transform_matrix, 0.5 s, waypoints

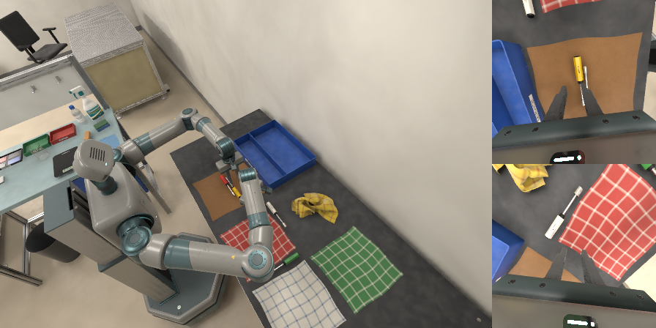R 544 -219 71, 0 0 -100, -88 -48 0, 36. L 545 -9 73, 0 1 -100, -100 0 0, 36. Base. Camera 322 -797 1150, 23 60 -77, 85 -50 -13
right matrix: 0.476 -0.880 0.003 0.544 -0.880 -0.476 0.002 -0.219 -0.001 -0.004 -1.000 0.071; gripper: 0.036
left matrix: 0.003 -1.000 -0.003 0.545 -1.000 -0.003 0.005 -0.009 -0.005 0.003 -1.000 0.073; gripper: 0.036
base: 0.000 0.000 0.000

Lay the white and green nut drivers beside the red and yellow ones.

right matrix: 0.908 -0.419 0.001 0.565 -0.419 -0.908 -0.001 -0.389 0.001 0.000 -1.000 0.069
left matrix: 0.003 -1.000 0.002 0.593 -1.000 -0.003 0.002 -0.136 -0.002 -0.002 -1.000 0.071
